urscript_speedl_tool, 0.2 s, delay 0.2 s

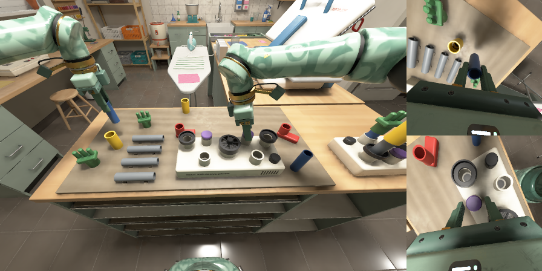R 149 313 320, 33 94 -8, -23 0 -97, 47. L -339 272 405, 0 100 0, -29 0 96, 27. Base. Camera 428, 0 72 69, 100 0 0

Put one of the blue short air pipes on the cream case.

speedl(in_tool([0.128, 0.028, -0.019, 0.04, -0.06, -0.16]), a=5) # right
rq_move(141) # right
speedl(in_tool([-0.185, -0.171, -0.044, 0.00, 0.00, 0.00]), a=5) # left
rq_move(202) # left
set_base([0.000, 0.000, 0.00])
